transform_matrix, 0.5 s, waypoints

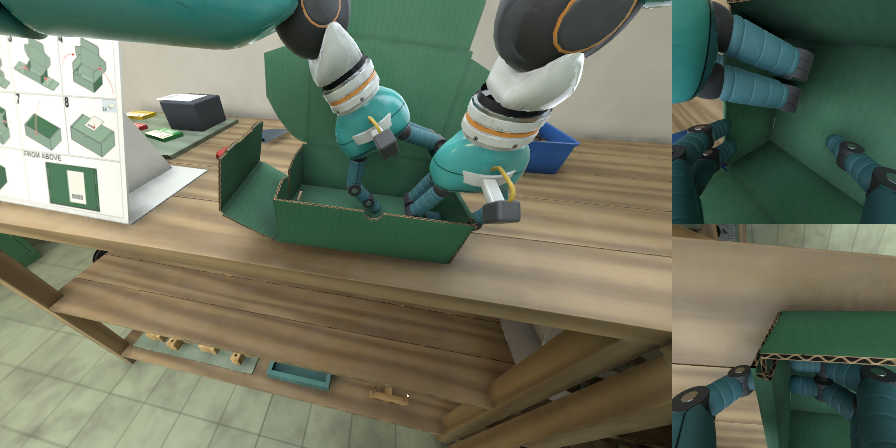R 448 -128 23, 21 -3 -98, 0 100 -3, 9, tips 0 -15 129, 12 12 129, -12 11 130. L 498 -75 56, 10 -53 -84, -12 83 -54, 91, tips 0 51 145, 12 -59 145, -12 -55 146. Base. Head 4 40. Camera 191 6 240, 76 5 -65, 7 -100 0
right matrix: -0.978 -0.001 0.210 0.448 -0.007 1.000 -0.028 -0.128 -0.210 -0.029 -0.977 0.023; gripper: 0.009; thumb: 0.000 -0.015 0.129; index: 0.012 0.012 0.129; middle: -0.012 0.011 0.130
left matrix: -0.988 -0.119 0.102 0.498 -0.155 0.834 -0.530 -0.075 -0.022 -0.539 -0.842 0.056; gripper: 0.091; thumb: 0.000 0.051 0.145; index: 0.012 -0.059 0.145; middle: -0.012 -0.055 0.146
base: 0.000 0.000 0.000
head: 0.072 0.705

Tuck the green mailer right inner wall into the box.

right matrix: -0.978 -0.002 0.208 0.449 -0.008 1.000 -0.028 -0.127 -0.208 -0.029 -0.978 0.022; gripper: 0.008; thumb: 0.000 -0.013 0.129; index: 0.012 0.013 0.129; middle: -0.012 0.011 0.129
left matrix: -0.987 -0.126 0.094 0.497 -0.157 0.859 -0.487 -0.072 -0.020 -0.496 -0.868 0.042; gripper: 0.072; thumb: 0.000 0.051 0.146; index: 0.012 -0.019 0.144; middle: -0.012 -0.051 0.147
head: 0.071 0.703
